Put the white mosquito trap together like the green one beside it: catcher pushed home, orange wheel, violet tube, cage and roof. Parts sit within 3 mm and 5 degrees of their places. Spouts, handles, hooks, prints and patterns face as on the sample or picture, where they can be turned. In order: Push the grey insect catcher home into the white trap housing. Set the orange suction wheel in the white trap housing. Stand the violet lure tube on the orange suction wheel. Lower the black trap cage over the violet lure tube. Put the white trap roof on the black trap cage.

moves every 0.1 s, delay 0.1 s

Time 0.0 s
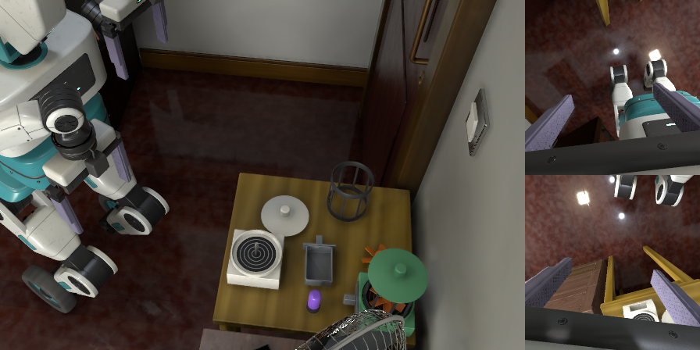C554 R421723399500600500553500585128e351668375 L433710486500600500447500415128e445664558

hold
B505500498
B516500492
B531500485
B544499480
B553499476
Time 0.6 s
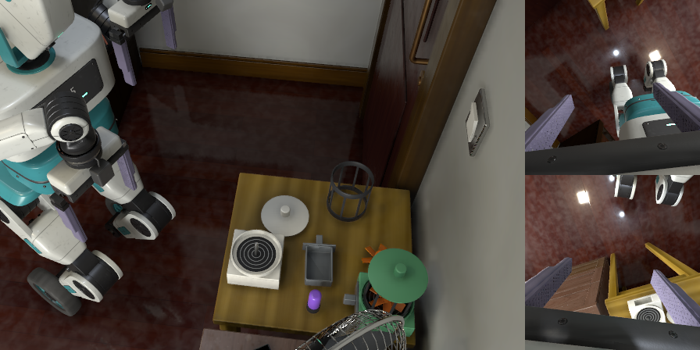C554 R426723392500600500556500583128e354668372 L440710479500600500444500417128e452664552

B557499473
B556499474
B549499477
B538499482
B523499489
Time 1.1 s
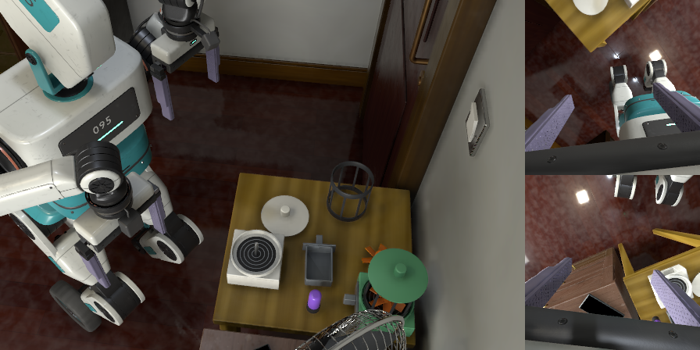C554 R441723369500600500563500577128e367668356 L463710455500600500437500422128e482664526

B509499496
hold
hold
hold
hold
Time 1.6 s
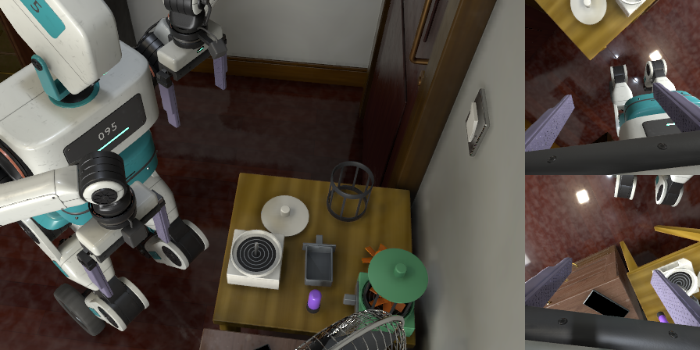C554 R442723366500600500564500577128e369668352 L465710451500600500436500423128e487664520

hold
R507502502501506501460 L507505496500503500460e509506495
R515505505502513502460 L516510490499506500460e517512491
R523508508503520504460 L526517484499509500460e519515490
R528510510504526505500 L532521480498511499500e516514491
R532512512505530505460 L536525478498513499500e514513492
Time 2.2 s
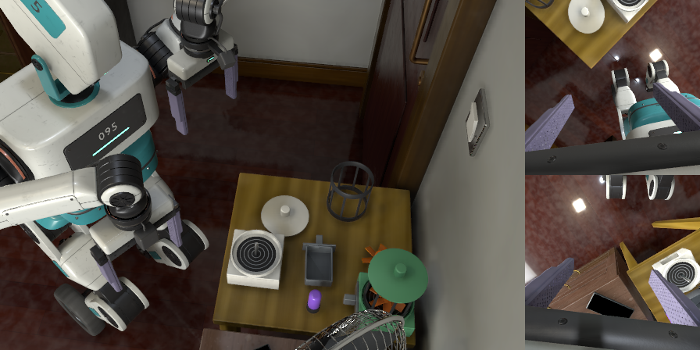C554 R448725368497600503577501564111e376667354 L472714447500600499430499429128e493668517

R535513513506532505460 L539527476497514498460e514514491
R537513514506533505460 L539529475497514498460e516517489
R537514514505533505460 L539530475497515498469e516518488
R537516513505533505460 L539530476497515499500e514518487
R537517513506534505460 L538531476497515499500e514519487
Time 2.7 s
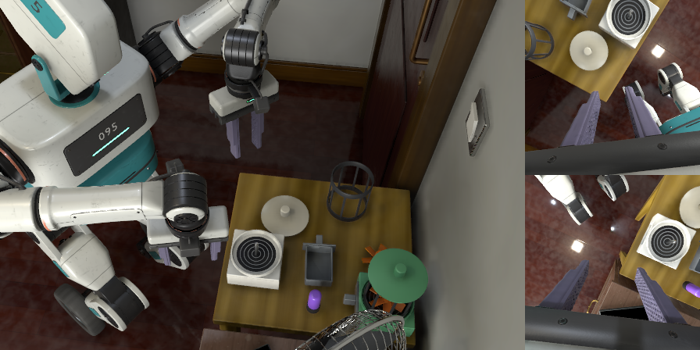C554 R467732375492598517599507509064e397671362 L492729434501600495413498450040e501676511

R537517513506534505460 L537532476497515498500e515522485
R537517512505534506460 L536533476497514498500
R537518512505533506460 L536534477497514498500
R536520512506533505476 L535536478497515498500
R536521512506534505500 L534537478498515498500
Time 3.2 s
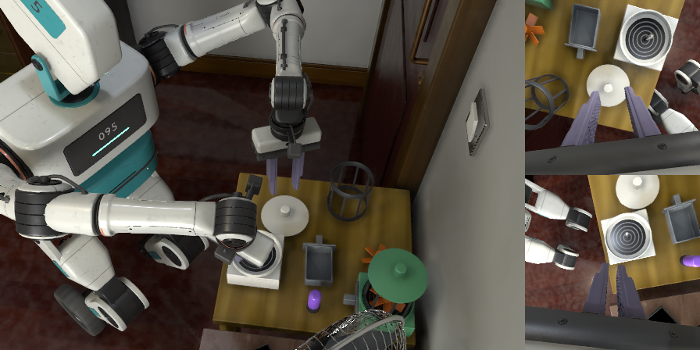C554 R487742382496595531584520449003e415682369 L512747422500600491403498476040e509688503

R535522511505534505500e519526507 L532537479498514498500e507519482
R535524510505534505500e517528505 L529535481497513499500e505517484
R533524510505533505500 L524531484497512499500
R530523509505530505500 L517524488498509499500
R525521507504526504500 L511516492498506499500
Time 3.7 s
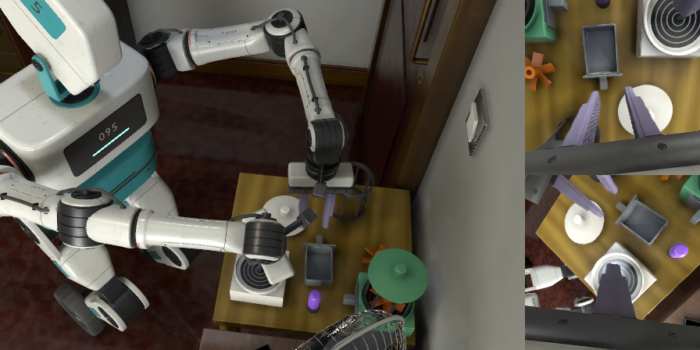C554 R506754388509591540535534413000e426697374 L529767411499599487400499502040e512699493

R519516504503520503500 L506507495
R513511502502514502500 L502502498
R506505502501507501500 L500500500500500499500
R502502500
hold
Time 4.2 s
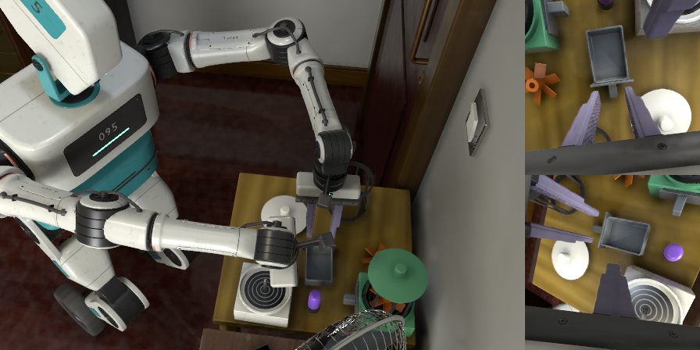C554 R515762391517590540503540409000e430703377 L532771409499599486400500507040e513702491

hold
R501500492500500497500 L500504499498500501500
R503499483499501494500 L500508499496500501500
R505499473499501491500e485496474 L499514499495500500500
R506500466499501489500 L499516499496500500500
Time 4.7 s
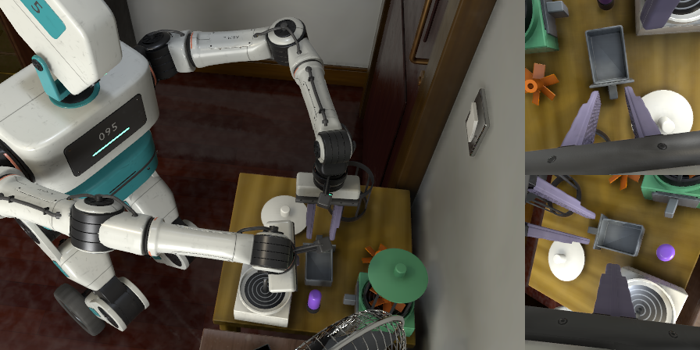C554 R516762387521589540504540408000e427702373 L532773409498599483400500507040e514703493

R507501461500502488500 L500516499498500500500
R507502463500502488500 L500513498499500500460
R505506471499501491500 L500508499
R503511480499500494500
R500517490
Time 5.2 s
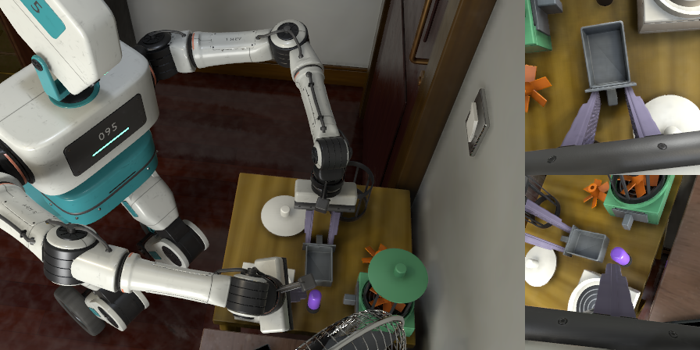C554 R519763368540584538510537408000e419703360 L532780408499598479400500507038e515707495

R498521497 L500500500
R498519500
R497515501
R498507501
R499502500
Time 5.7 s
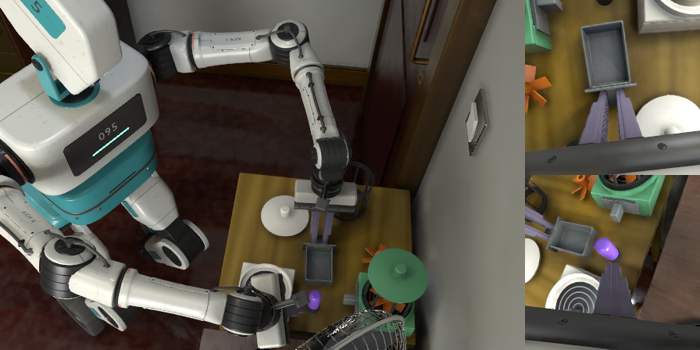C554 R518772366542583538511537408000e417708357 L532780408499598479400500507013e515707495

hold
hold
L498494505500497500500
L495487511500494500500
L489481519500490500500e497485523
L482477525500486501500
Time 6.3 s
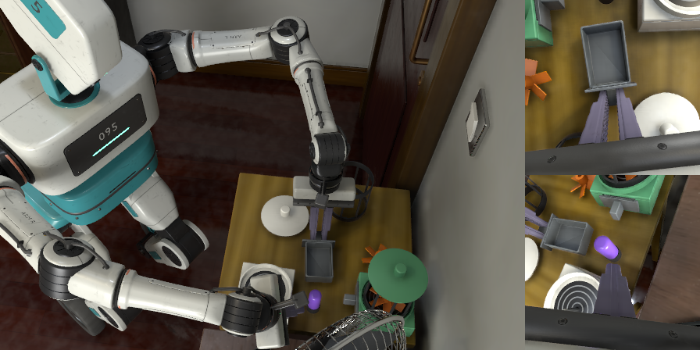C554 R518773366542583538511537408000e417708357 L531778411500598479400500503013e514705498

L473475526500483501500
L464476522501482501500
L457480514501481501500
L454483507501481501500
L452488500500481501500e493478490
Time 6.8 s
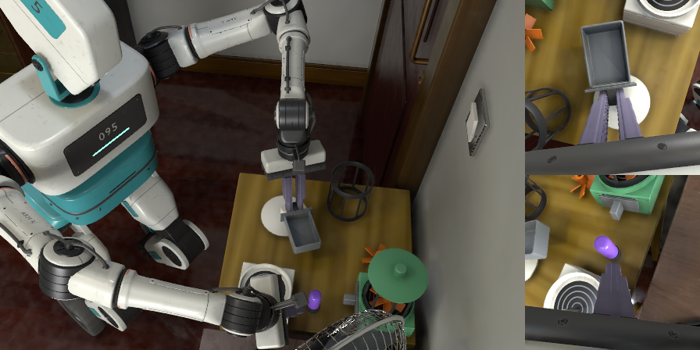C554 R518773366542583538511537408000e417708357 L515765422506598480404500471013e512697511

L451492494500481501500e493477480
L451495489500481501500e493480470
L451497485500481501500e491479463
L452499483500481501500e486478457
R500500500 L453502481500481501500e483480454
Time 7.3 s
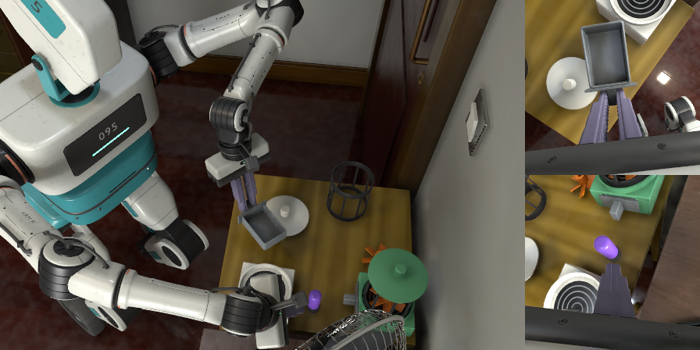C554 R518773366542583538511536408000e417708357 L488761419513598484420500439013e507685499

L455504477500481501500e479483451
L457505474499481500500
L461509470499481500500
L466513467499481501500
L475518462499481501500
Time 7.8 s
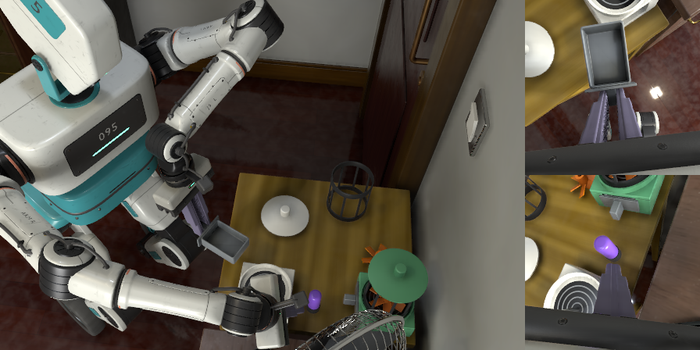C554 R518773366542583538511536408000e417708357 L464764406518598490447501415013e495677471

L484521460499482500500e473511455
L494522463499483500500e477514463
L501520468499485500500e484517472
L505515476499489500500e490515481
L506510483499493500500e494510489
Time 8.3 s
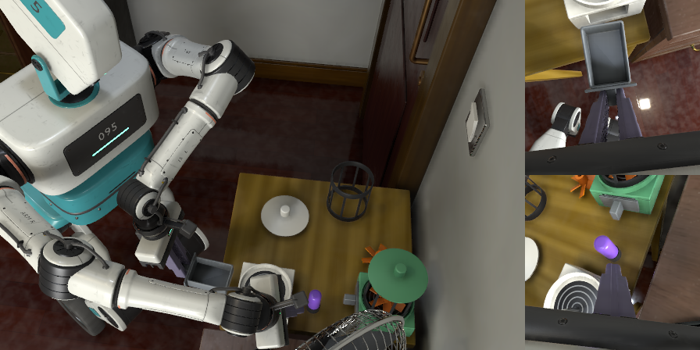C554 R518773366542583538511536408000e417708357 L456774386520598496478501403013e481683448

L504505491
hold
hold
hold
L504500500500499500500
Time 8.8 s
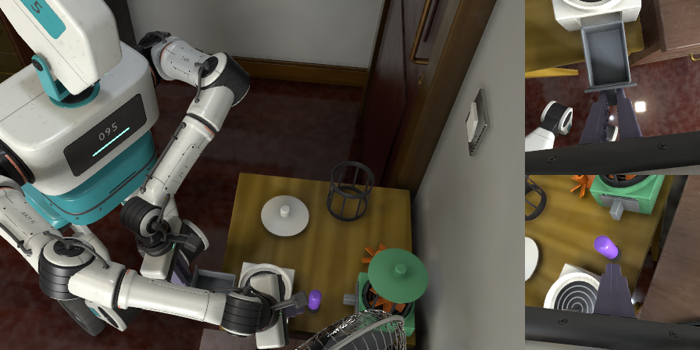C554 R518773366542583538511536408000e417708357 L458777382520598497484500401013e480686445

L507500500
L507500500
L506500500
L506500499
L506500499
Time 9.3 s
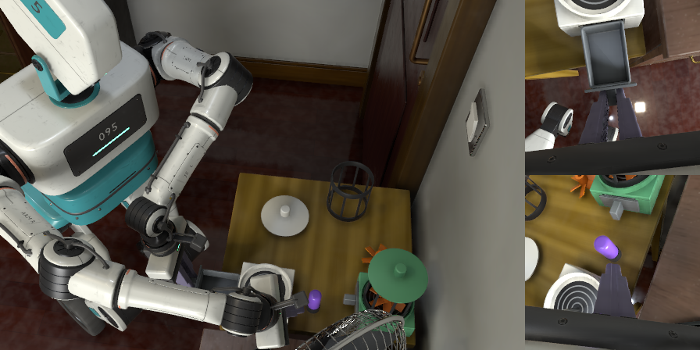C554 R518773366542583538511536408000e417708357 L461777382520598497485500401013e481687446

R499502501 L509500498
R498504502 L511500498
R497506503 L512500498
R496508504 L513500498
L512501498
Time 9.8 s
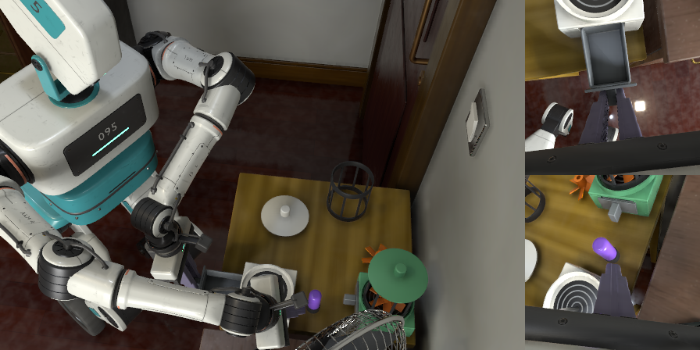C554 R519773365543582537511536407000e417708356 L462777381519598497485500401013e482687447

L510501498
hold
hold
R495509505 L514501498
R495509506 L521501496
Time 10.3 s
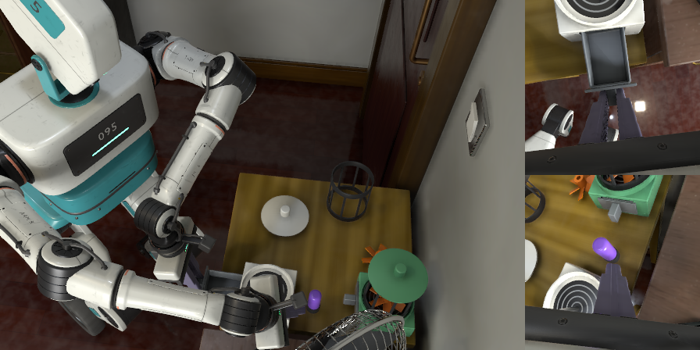C554 R519773365544582537511536407000e417708356 L464777381519598497485500401013e483687447

L525502496
R495509507 L526502496
L527502496
L527502496e506502504
L527503496e505502503
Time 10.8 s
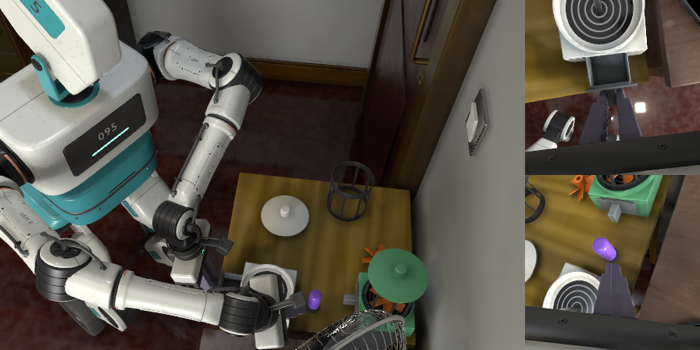C554 R519773365544582536510536407000e416707356 L473777380519598497484500401013e486689448

L526503496
L525503496
L524503497
L521503498
L518503498
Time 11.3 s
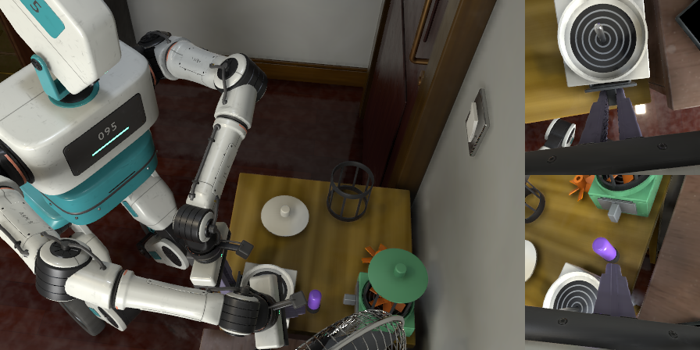C554 R519773365544582536510536407000e416707356 L482777378520598497484500401013e488691450

hold
L513503499
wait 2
R493510507 L516503498
R493511507 L520504497
R492512507 L520504497
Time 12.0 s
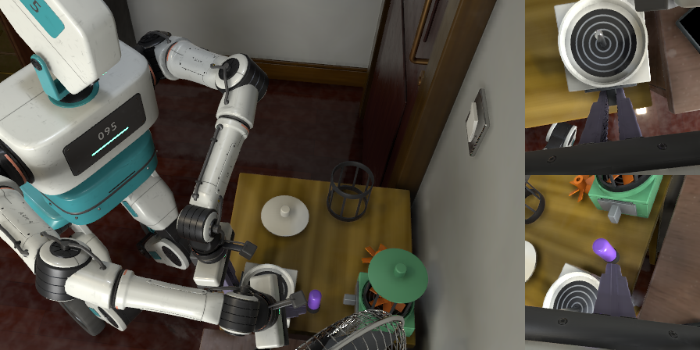C554 R519773366545582536510535407000e416707356 L483777378520598497483500401013e489691450

R490513508
hold
hold
R495507504501499503500 L507502500500499499500
R500501500500500500500 L498500501500499500523
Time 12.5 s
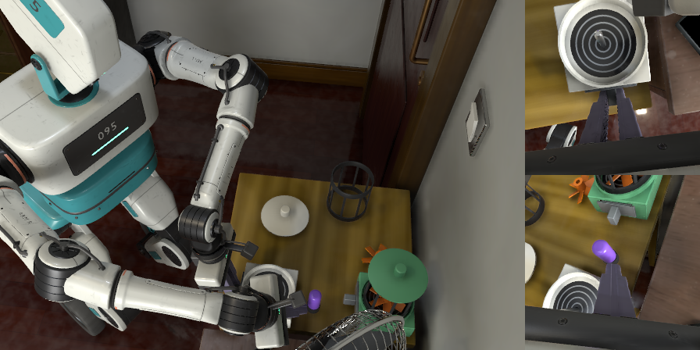C554 R520773365546581536510535407000e416707355 L484777378520598497483500401013e489692450

R501500499 L496500501500500500500
R501499499 L496500501
hold
hold
hold
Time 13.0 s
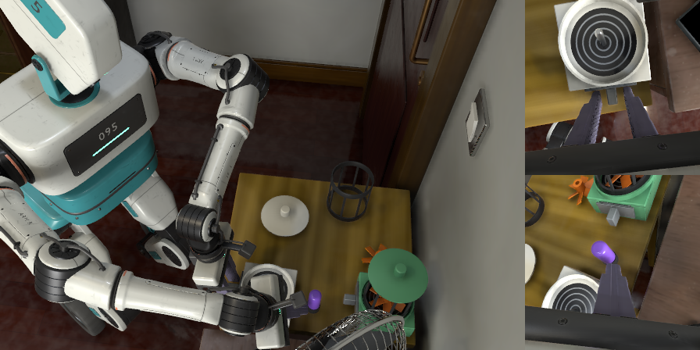C554 R520772365546581536510535407000e416707355 L483777378520598497483500401036e489691450

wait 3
R499492499 L498491500
R499484498 L496481502e496488504
R497477497 L494473509499502500500e499481511
R494476496500500500540 L495470517500506499510e504479520
R484478492500500500540 L506469526499509499500e512479531
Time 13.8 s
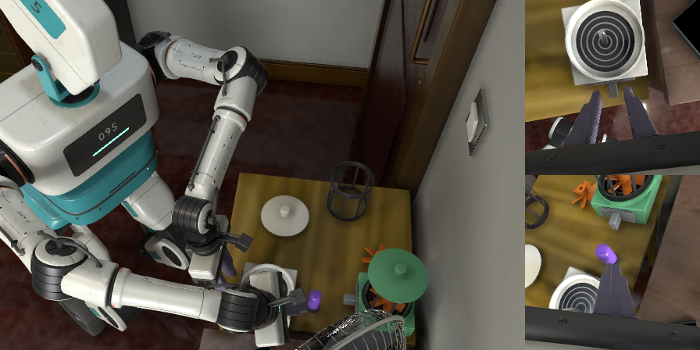C554 R519766364546581536510535407000e415704355 L481770380520598496481500402036e488687453

R473483488500500500540e473478484 L516471532499511499500
R464488484500500500540 L529476531499511499500
R457492482500500500540 L539482527499512498500
R455495480500500500540 L545489523500512498500
R454496481500499501540 L548493520500512498500e517506534
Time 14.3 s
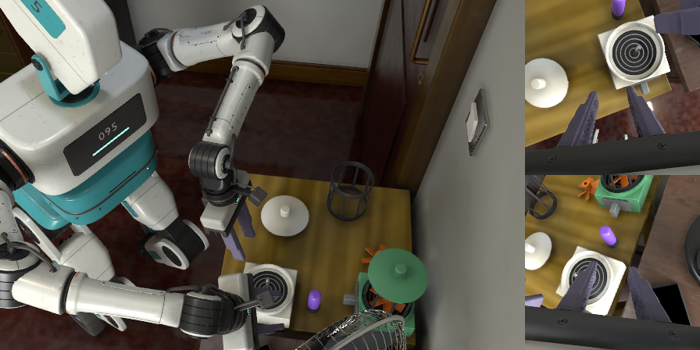C554 R504758358547581535510535407059e398694346 L492756395521597489462498407046e498679474

R455497482500499501521 L549496517500511498500e515509531
R456499482 L550497515499511498500e513511528
R460500484 L551500513499512498500e512513525
R467500487 L551501511499512498500e511514521
R475500490 L551503510499512498500e509514516
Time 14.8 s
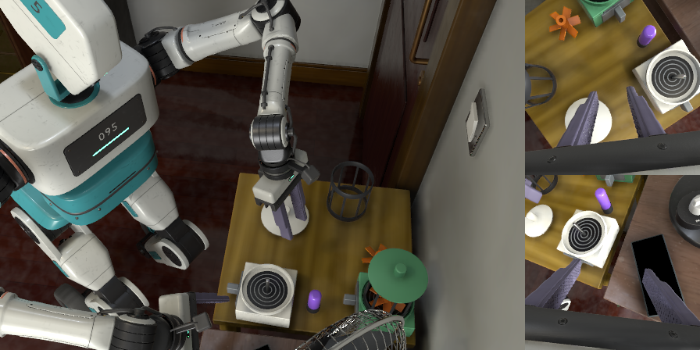C554 R480756348547581535510534407100e375691338 L519754404521596483442498418046e506685491

R482500493 L551504509499512498500
R491500497 L551507506499512497500
L551510503499512497500
L549516497499512498500
L545520492498511498500
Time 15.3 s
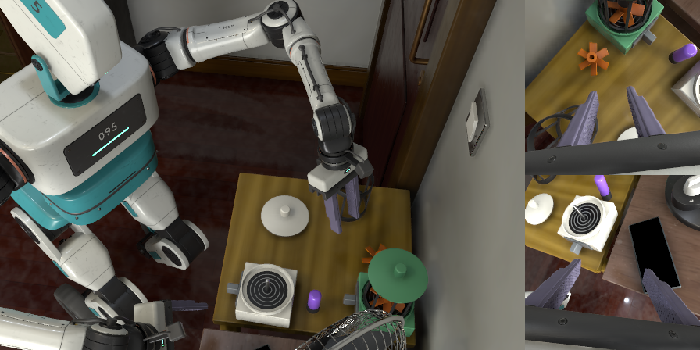C554 R472756345546581535511534407100e367692337 L547757408519595476425499434046e511694495

L535524486498510497500
L525525483499509497500
L514521482499507498500e499512477
L507514486499505499500
L502507493
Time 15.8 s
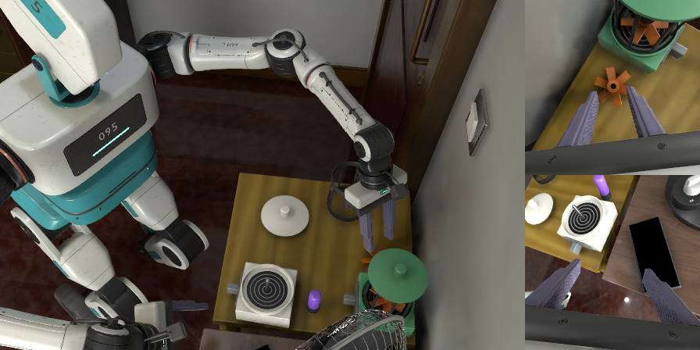C554 R472756345546581535510534407100e368692337 L564769401517594471415499448046e512705484

R500500500 L500502497500501499500
hold
hold
hold
hold
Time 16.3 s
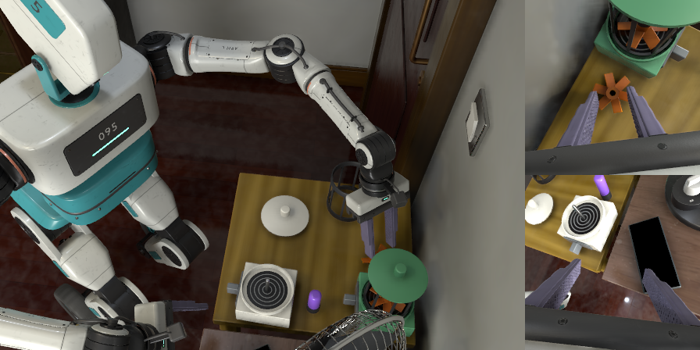C554 R472756345546581535511535407100e368692337 L565771399517594471413500450046e512706482

L501507499
L502514498
L502516497
L501513497499500500460
L500508499499500500460
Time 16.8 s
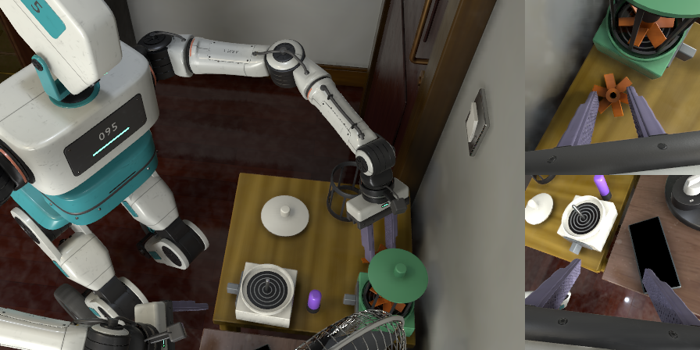C554 R472756345546581535511535407100e368692337 L565776398517594471413500450046e512708481

L500504500500500500460
hold
L500500500500500500469
hold
hold
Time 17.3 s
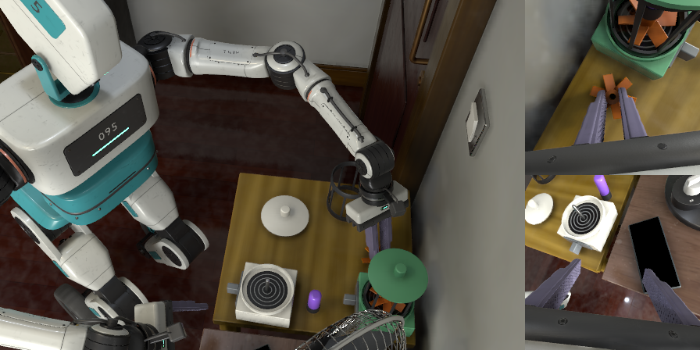C554 R472756345546581535511535407100e368692337 L565777398517594470413500450020e513710481

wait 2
L500490500500499500500
L499479500
L494468498500498500500
L489462496500496500500
L479459492500496500500e494474499
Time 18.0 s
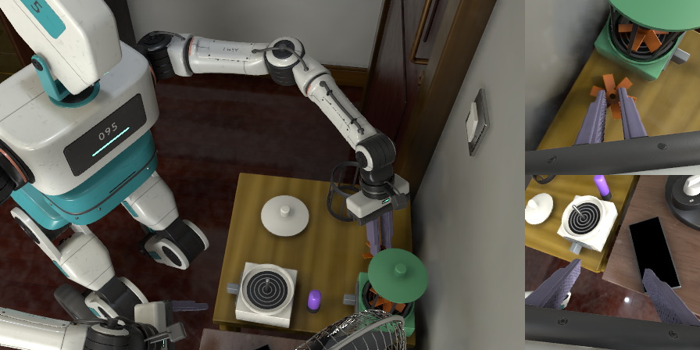C554 R472756345546581535511535407100e368692337 L564769398517594470414500449020e512706481

L469461488500496500500
L461469486501496500500
L456478484500496500500
L453485483500496501500e491482495
L451490482500496501500e490483491
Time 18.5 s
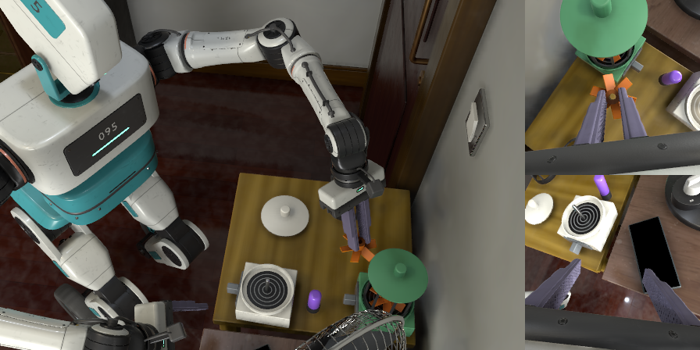C554 R472756345546581535511535407100e368692337 L547751391521594472419500442020e508693481

L450494481500496501500e489485488
L450496481500495500500
L450498482500495500500
L451500482500496501500
L456502484500497501500
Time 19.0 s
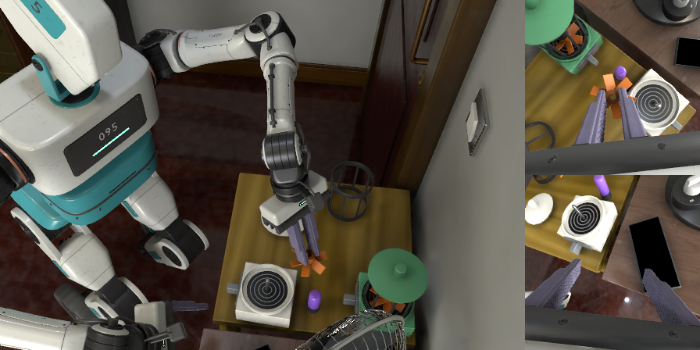C554 R472756345546581535511535407100e368692337 L520747382523594474424500435020e502685474

L462504486500497501500e487492483
L473507490
L485509494500499500500
L494507497499499500500
hold
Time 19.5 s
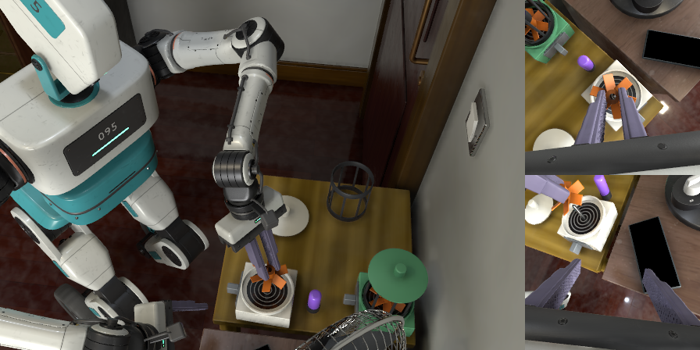C554 R472756345546581535511534407100e368692337 L502750375524594475427500431020e496683466

hold
hold
L500504500
L500508500501500500500
L500510500
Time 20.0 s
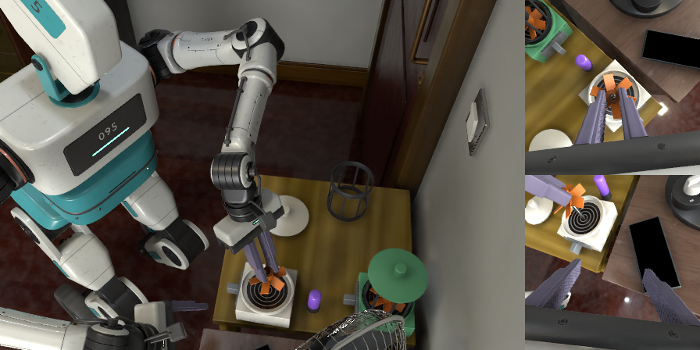C554 R472756345546581535511535407100e368692337 L502751375524594474428499431020e497683466

L500510500
L500513500
L501517500
L500520500
L500519500
